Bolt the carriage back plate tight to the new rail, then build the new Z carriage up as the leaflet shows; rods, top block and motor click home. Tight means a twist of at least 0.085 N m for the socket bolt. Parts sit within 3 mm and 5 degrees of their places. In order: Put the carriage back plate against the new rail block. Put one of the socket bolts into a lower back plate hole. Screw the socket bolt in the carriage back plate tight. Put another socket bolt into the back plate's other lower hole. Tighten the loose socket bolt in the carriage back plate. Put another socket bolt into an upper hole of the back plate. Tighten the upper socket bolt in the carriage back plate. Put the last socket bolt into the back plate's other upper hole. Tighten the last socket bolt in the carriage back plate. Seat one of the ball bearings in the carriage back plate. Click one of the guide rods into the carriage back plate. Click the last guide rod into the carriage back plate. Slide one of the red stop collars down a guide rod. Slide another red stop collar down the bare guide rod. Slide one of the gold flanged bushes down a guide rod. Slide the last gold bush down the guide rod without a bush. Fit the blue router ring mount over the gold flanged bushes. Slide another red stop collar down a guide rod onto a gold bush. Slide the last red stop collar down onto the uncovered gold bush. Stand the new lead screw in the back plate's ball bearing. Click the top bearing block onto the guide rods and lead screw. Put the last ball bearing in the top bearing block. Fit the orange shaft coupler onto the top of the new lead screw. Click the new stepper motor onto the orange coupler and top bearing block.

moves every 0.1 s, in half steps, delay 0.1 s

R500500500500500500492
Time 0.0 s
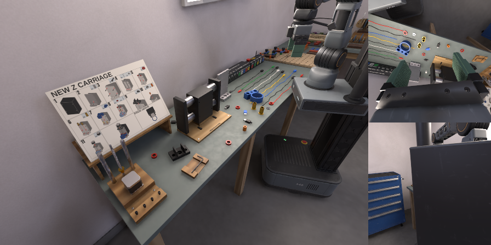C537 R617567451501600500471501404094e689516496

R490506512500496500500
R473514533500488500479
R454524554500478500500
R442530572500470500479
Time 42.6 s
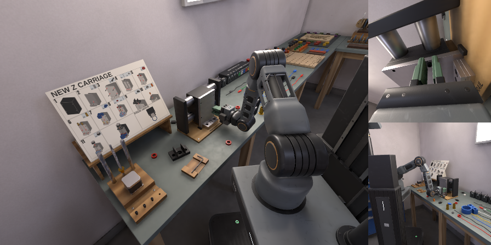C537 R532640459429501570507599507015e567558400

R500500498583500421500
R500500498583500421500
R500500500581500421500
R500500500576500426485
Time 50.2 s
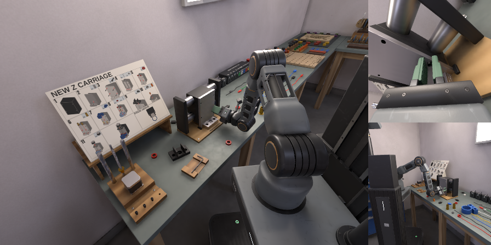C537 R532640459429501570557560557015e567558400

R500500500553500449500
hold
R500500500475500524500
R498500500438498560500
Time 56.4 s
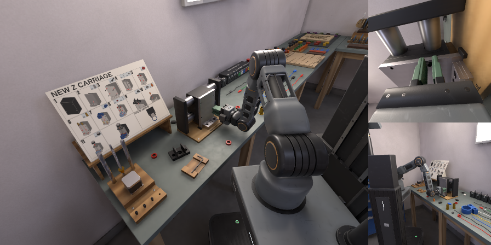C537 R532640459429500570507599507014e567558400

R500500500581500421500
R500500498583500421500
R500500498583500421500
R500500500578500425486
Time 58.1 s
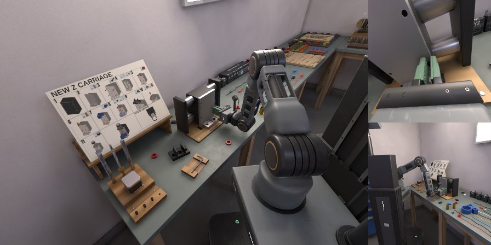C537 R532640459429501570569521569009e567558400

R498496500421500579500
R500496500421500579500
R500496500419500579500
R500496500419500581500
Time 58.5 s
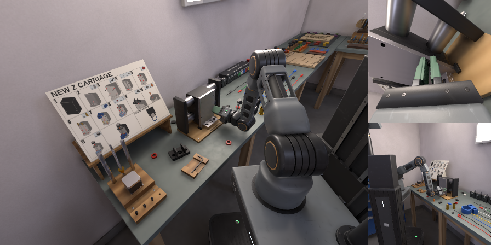C537 R532640459429501570538585537009e567558400

R500498500419500579500
R500498500422500575510
R500498500447500553506
hold
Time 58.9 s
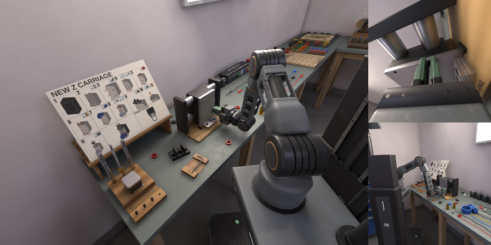C537 R532640459429501570485597483009e567558400

R500500498525500476500
R500502498562500440500
R500500500579500423500
R500500500581500421500
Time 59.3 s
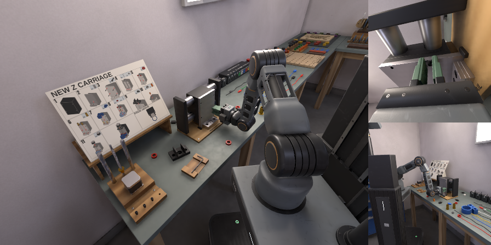C537 R532639459428500570514598514015e567558400

R500500500581502421500
R500500500583500421500
R500500500583500421500
R500500500578500425485
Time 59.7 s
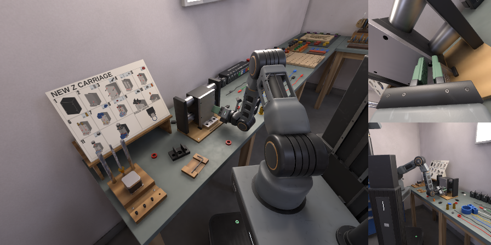C537 R532639459429501570557559557015e567558400

R500500498553500449500
R500500498519500481500
R500500500475500524500
R498500498438500558500
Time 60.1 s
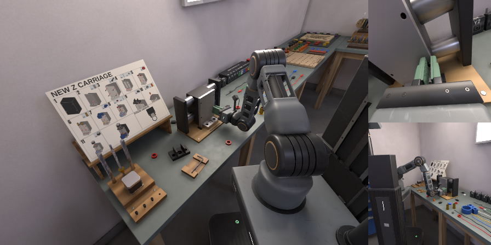C537 R532639459429500570568524569008e567558400

R498500498421500577500
R498500498417500581500
R498500498417500581500
R498500498417498581500
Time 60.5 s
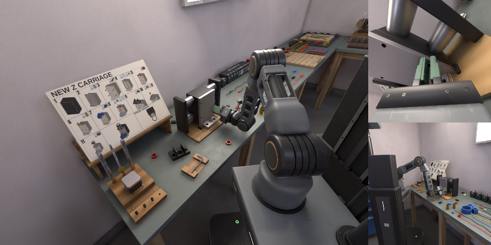C537 R532640459429501571538585537008e567558400

R498498498417498581500
R497498496421498577510
R497498496445500553506
hold
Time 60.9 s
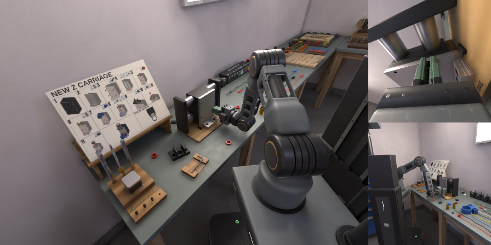C537 R532640459429501571482597481008e567558400

R497496496523498478500
R497496496560498442500
R500498500578498425500
R500500502583500421500
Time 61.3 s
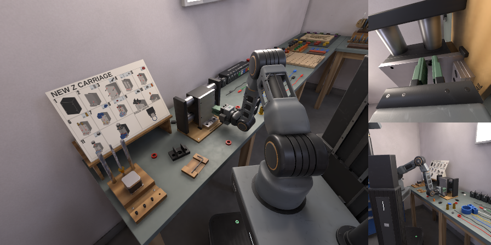C537 R532639459429501570514598514014e567557400

R500500500583500421500
R500500498583500421500
R500500500583500421500
R500500500578500425486
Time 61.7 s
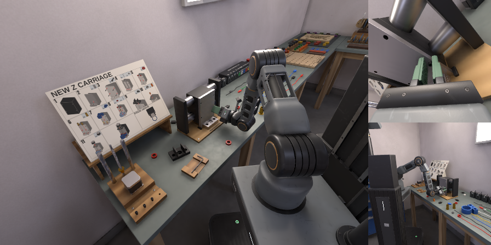C537 R532639459429500570561551561014e567558400

R500500500553500449500
R500500500524500474500
R500500500509500491500
hold
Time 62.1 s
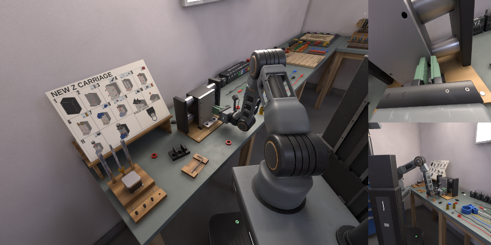C537 R532639459429501570569517570009e567557400

hold
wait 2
R500500498467500533500
R500500498433500565500
R498500498417500579500
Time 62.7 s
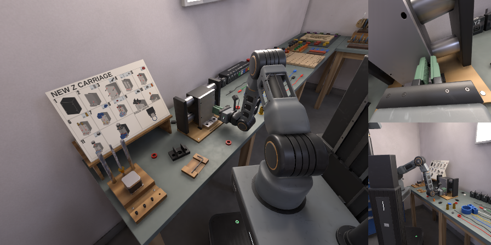C537 R532640459429501570565538566009e567558400

R498500498417500581500
R498500498417500581500
R498500498417500581500
R498498498417498581500
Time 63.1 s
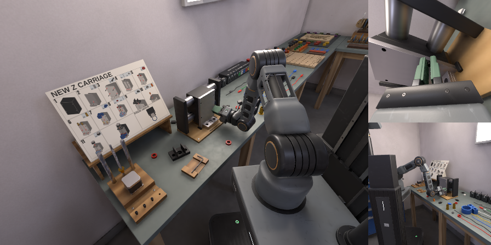C537 R532640459429500571525594524009e567558400

R497498496421498577510
R497498496445498553506
R497498496479500521500
R497496496523498478500
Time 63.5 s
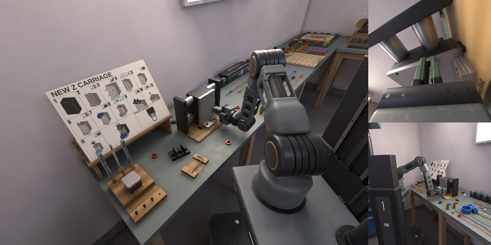C537 R532640459429501571482597481009e567558400

R500498498560498442500
R500500502577500423500
R500500500583500421500
R500500500583500421500
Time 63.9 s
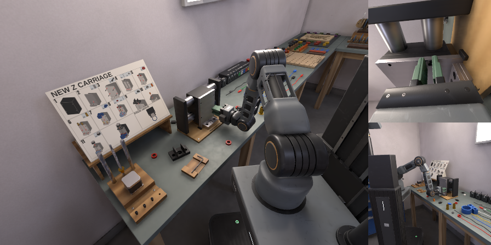C537 R532640459429501570515598514015e567558400

R500500500583500421500
R500500500581500421500
R500500500576500426485
R500500500553500449500
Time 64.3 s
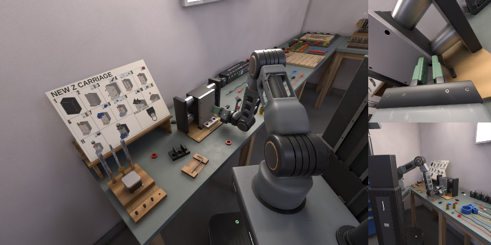C537 R532639459429501570561551561015e567557400

R500500500521500481500
R500500500475500524500
R500500500438500560500
R498500498423500577500
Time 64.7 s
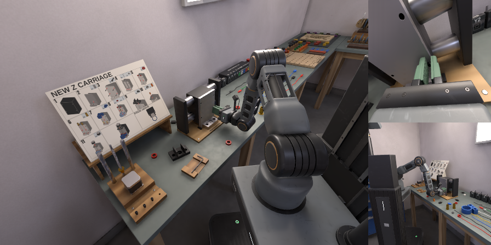C537 R532640459429501570565539565009e567558400

R500500498419500579500
R498498498417500579500
R498498498417500581500
R498498498417500581500
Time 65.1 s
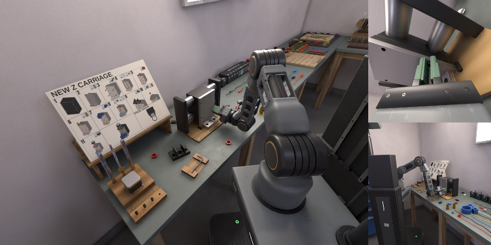C537 R532640459429501571526594524009e567558400

R500498498421498579510
R500498498445498553505
R500498500479500521500
R500498500525500478500
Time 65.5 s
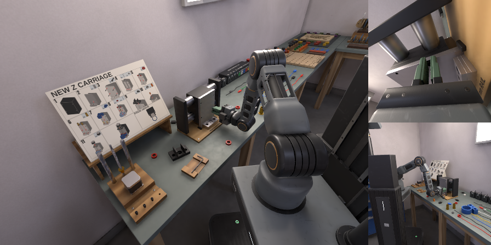C537 R532640459429501570481596479016e567558400

R500500500562500442500
R500500500579500423500
R500500500581500421500
R500500500581500421500
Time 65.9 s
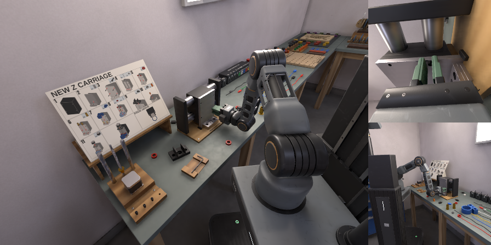C537 R532639459429500570515598514014e567558400

R500500500583500421500
R500500500583500421500
R500500500578500425486
R500500500553500449500
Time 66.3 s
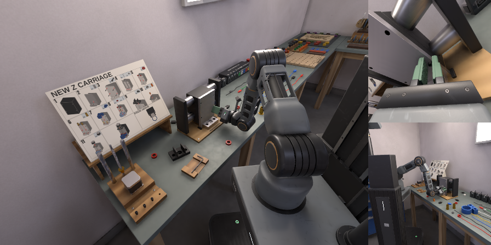C537 R532639459429501570564542565014e567558400

hold
R500500500484500515500
R500500498456500543500
R500500498442500557500
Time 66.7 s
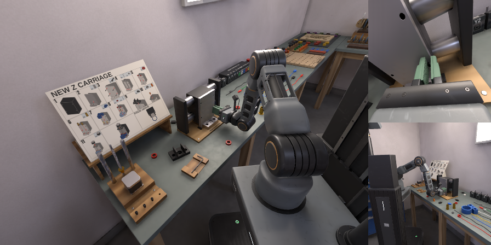C537 R532639459429501570568527568009e567558400

R500500498436500560500
R498500498436500560500
R498500498442500557500
R498498498463500538500
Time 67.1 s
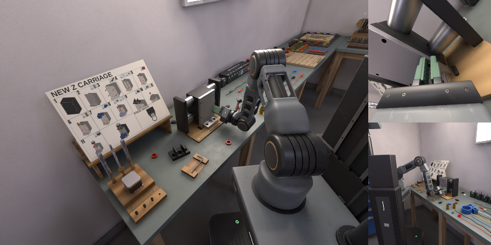C537 R532640459429501571542581541008e567558400

hold
hold
hold
R498498498467498533500
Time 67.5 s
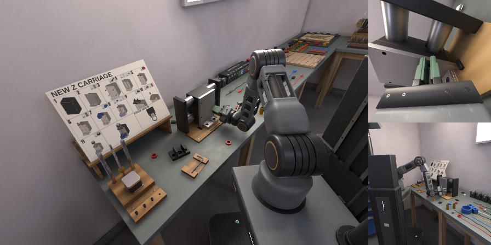C537 R532640459429501571532589531008e567558400

R498498498440498558510
R498498498454500545509
R500498498483500519500
hold
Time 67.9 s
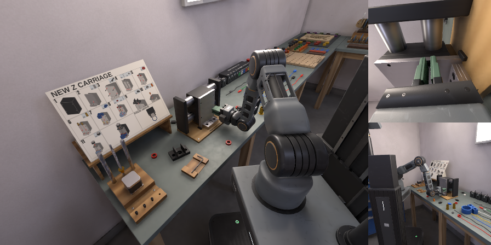C537 R532640459429501570507600505009e567558400

R500498500
hold
R500500498498500500500
R504502485494502499500
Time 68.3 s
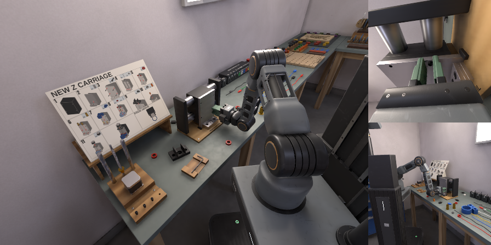C537 R532639459429500570505600504018e567558400

R506502471489502496500
R487502455480502491500
R465502443472500486500
R449502429467498483500
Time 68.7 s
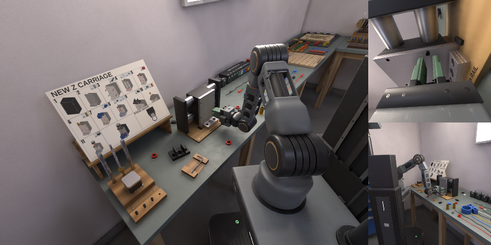C537 R529640450430515570511599490018e564550396

R444500422467496481500
R439496416468494479500
R436494413470492476500
R434490411474490476500
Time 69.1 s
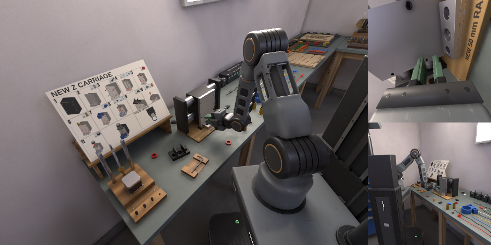C537 R518640435432538562524592470018e557540387

R434488411476490475500
R432488411478490477500
R428488412480488477500
R424494414480486477500
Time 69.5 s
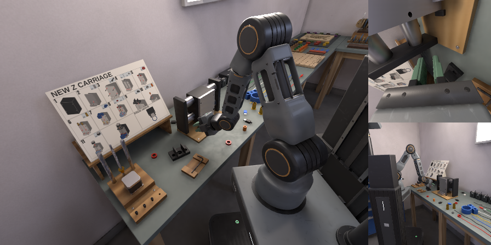C537 R504637416436559549542580458018e548528370

R425500416480488477503
R425508416480490475500
R426512414480490475500
R433510409480492475500
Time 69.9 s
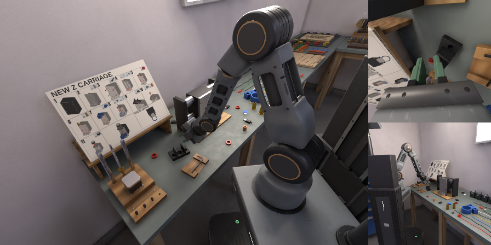C537 R486638396447578533560562450021e540523354

R443502404482494472500
R452500398482492472500
R457506393482492474500
R461512393482494472500
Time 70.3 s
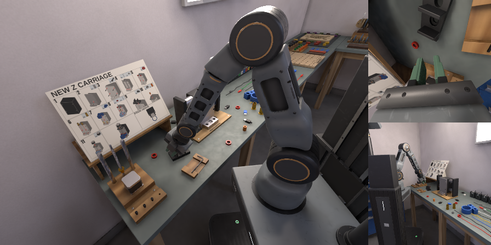C537 R475639376462590519573542447021e536522345

R461516391483494470500
R461520391483494470500
R460522395486496472500
R458524397486498472500
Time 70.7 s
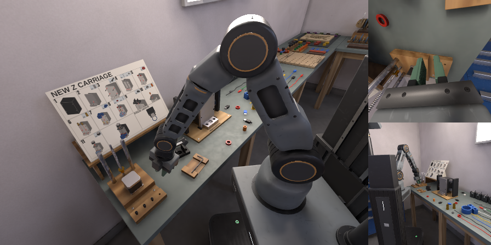C537 R468642355479597509581522446021e530525340

R459526403488498472500
R468528426490498477500
R480528450493498483500
R490520477
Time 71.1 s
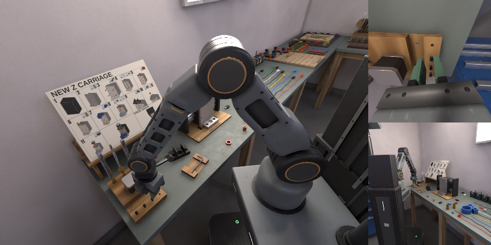C537 R460647337498600502584503446021e518531334

R495508495498500498500
hold
hold
hold
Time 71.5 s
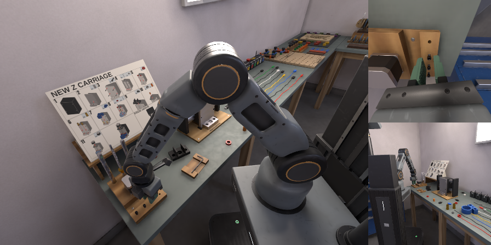C537 R460648335500600500584500446021e515534333

R500500500
R500502500
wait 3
R500510502500500500497
R503520504
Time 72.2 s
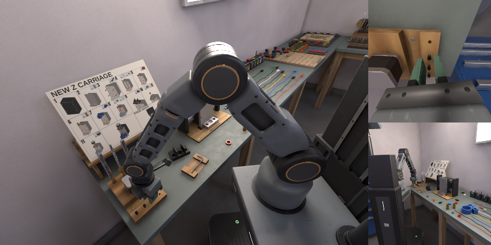C537 R460649335500600500584500446021e515534333

R503524504
R503522504
R500514502
hold
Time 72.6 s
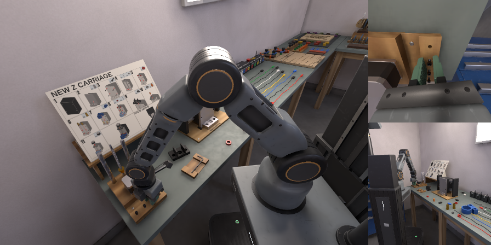C537 R460653336500600500584500446018e513536333

hold
R500500500500500500483
hold
hold
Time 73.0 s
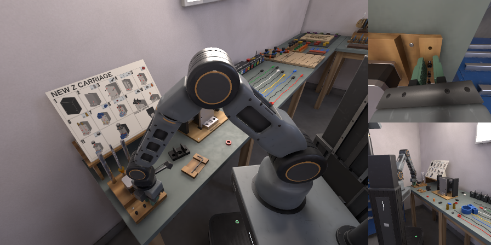C537 R460654336500600500584500446017e512537333

hold
hold
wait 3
R498478500500502502500
R497460505501506504500
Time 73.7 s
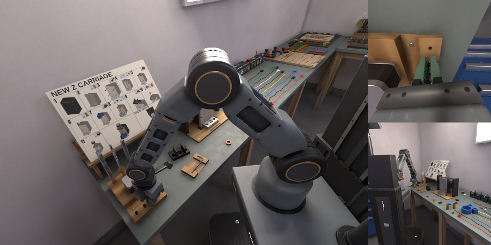C537 R460654336500600500584500446009e512537333

R500462516502516510500
R505476530502526514500
R509484535500532516500
R512488537500534516500
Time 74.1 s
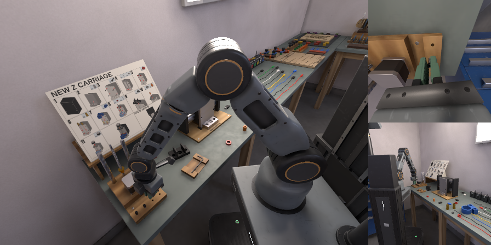C537 R460647340492600502576507435009e519531335

R514492538501536518500
R514492538501536518500
R514490538498534516500
R512492537496534517500
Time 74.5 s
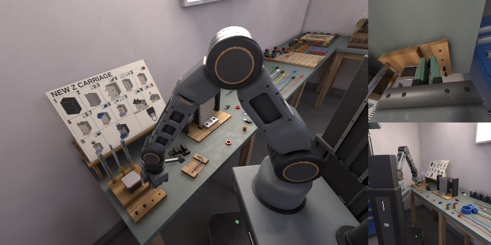C537 R463645348480598506555516418009e524527338

R510492537497534519500
R510490537497534519500
R510488537495534519500
R509490535495534519500
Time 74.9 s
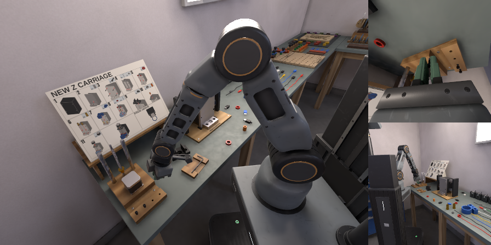C537 R466643356469595509530519407009e528525340

R507490535493534519500
R505492534493532519500
R505494536493532519500
R507496535491532520500
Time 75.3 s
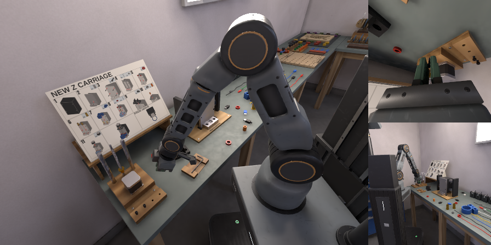C537 R467641362460591513507517402009e531524342

R509496535489532520500
R509498535489532520500
R512498537487532520500
R514498536487530520500
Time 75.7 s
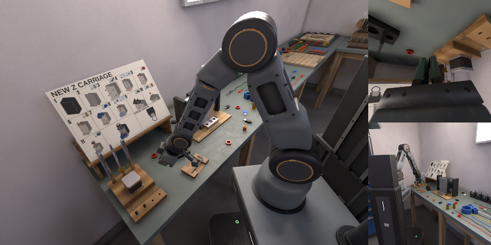C537 R469640369450585517481509402009e532524344

R514498536487530520500
R514496536487532520500
R516496536487530520500
R516496536487530520500
